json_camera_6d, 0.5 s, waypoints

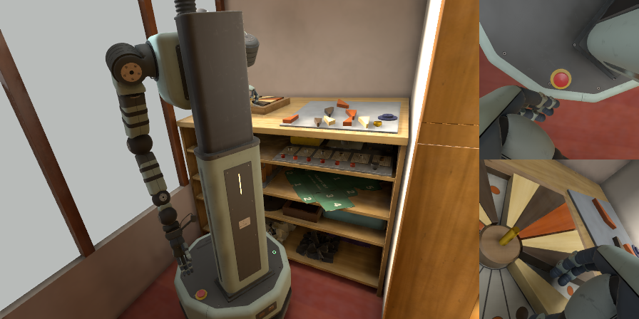R 58 -319 1425, 10 91 40, 99 -5 -14, 45, tips 13 10 105, 20 67 106, 5 68 105, -9 34 52. L -183 393 956, 52 62 -58, 11 -73 -68, 81, tips 13 10 103, 18 -89 104, 3 -90 105, -11 -90 102. Base. Camera 1144, -10 -91 -40
{"right": {"position": [0.058, -0.319, 1.425], "rotation": [0.107, -0.414, 0.904, 0.989, -0.051, -0.140], "gripper": 0.045, "thumb": [0.013, 0.010, 0.105], "index": [0.020, 0.067, 0.106], "middle": [0.005, 0.068, 0.105], "ring": [-0.009, 0.034, 0.052]}, "left": {"position": [-0.183, 0.393, 0.956], "rotation": [0.844, -0.290, 0.452, 0.114, -0.726, -0.678], "gripper": 0.081, "thumb": [0.013, 0.010, 0.103], "index": [0.018, -0.089, 0.104], "middle": [0.003, -0.090, 0.105], "ring": [-0.011, -0.090, 0.102]}, "base": [0.000, 0.000, 0.000]}

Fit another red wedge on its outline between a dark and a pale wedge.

{"right": {"position": [0.057, -0.331, 1.420], "rotation": [0.107, -0.414, 0.904, 0.989, -0.051, -0.141], "gripper": 0.047, "thumb": [0.013, 0.010, 0.105], "index": [0.020, 0.069, 0.106], "middle": [0.005, 0.069, 0.105], "ring": [-0.009, 0.034, 0.056]}, "left": {"position": [-0.184, 0.393, 0.956], "rotation": [0.844, -0.289, 0.453, 0.115, -0.726, -0.678], "gripper": 0.081, "thumb": [0.013, 0.010, 0.103], "index": [0.018, -0.089, 0.104], "middle": [0.003, -0.089, 0.105], "ring": [-0.011, -0.090, 0.102]}, "base": [0.000, 0.000, 0.000]}
